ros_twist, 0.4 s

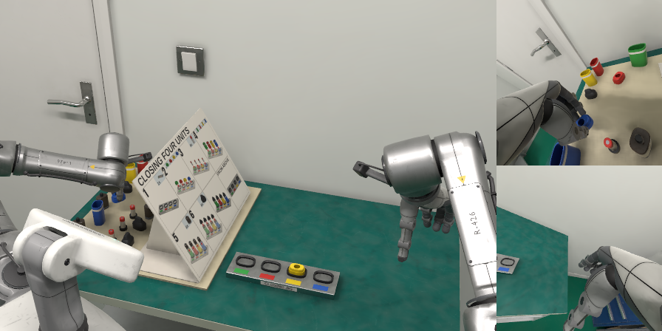R 623 -249 318, 0 0 -100, 100 0 0, 104, tips 9 -10 133, 25 112 135, 7 113 135, -11 113 131. L 555 608 70, 2 4 -100, -39 -92 -4, 18, tips 16 -33 134, 25 -68 135, 7 -66 135, -11 -46 60. Base. Camera -204 -595 959, 64 59 -50, 68 -73 0

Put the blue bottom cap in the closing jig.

right_twist: {linear: {x: 0.000, y: 0.000, z: 0.000}, angular: {x: 0.00, y: 0.00, z: 0.00}}
right_gripper: {position: 0.104}
right_thumb: {thumb_x: 0.000, thumb_y: 0.000, thumb_z: 0.000}
right_index: {index_x: 0.000, index_y: 0.000, index_z: 0.000}
right_middle: {middle_x: 0.000, middle_y: 0.000, middle_z: 0.000}
right_ring: {ring_x: 0.000, ring_y: 0.000, ring_z: 0.000}
left_twist: {linear: {x: 0.002, y: -0.002, z: 0.110}, angular: {x: 0.00, y: 0.00, z: -0.06}}
left_gripper: {position: 0.003}
left_thumb: {thumb_x: -0.003, thumb_y: 0.000, thumb_z: -0.002}
left_index: {index_x: 0.000, index_y: 0.000, index_z: 0.000}
left_middle: {middle_x: 0.000, middle_y: 0.000, middle_z: 0.000}
left_ring: {ring_x: 0.000, ring_y: 0.000, ring_z: 0.000}
cmd_vel: {linear: {x: 0.000, y: 0.000}, angular: {z: 0.000}}
